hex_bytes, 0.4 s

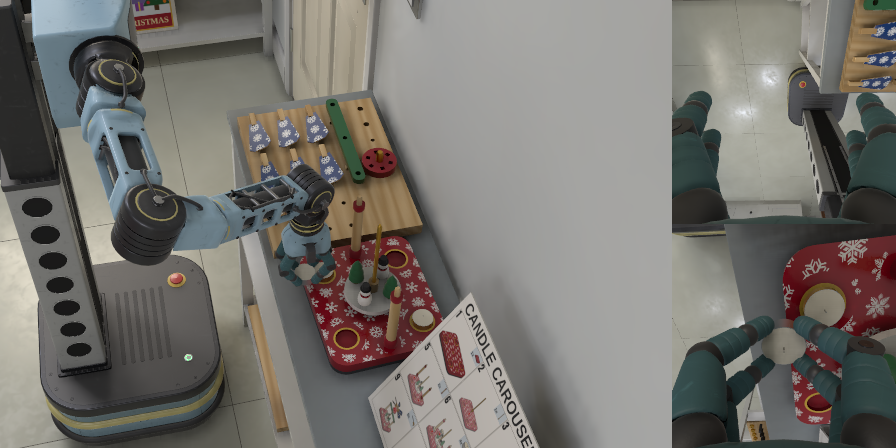R -5 1401 1086, -1 100 1, 98 1 19, 14, tips 19 -15 131, 19 15 131, -19 16 131, -19 -16 130. L -112 1156 1722, 0 100 0, 23 0 -97, 112, tips 19 66 131, 19 -66 131, -19 -66 131, -19 66 131. Base. Camera 1475, 3 76 65, 100 -4 0

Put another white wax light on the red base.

48F8D284A7F580B97DFFF8008008008008008008008008008008008008008047FF800800800000800800800800800800800800800800800800800800800
